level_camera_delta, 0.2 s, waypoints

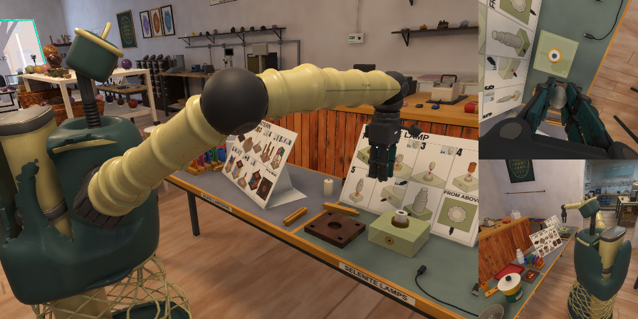R 374 376 834, -1 100 0, -74 -1 -67, 22. Base. Camera 593, -2 35 94, 100 7 0

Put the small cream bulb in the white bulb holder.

R515514494500483499479 B500500500
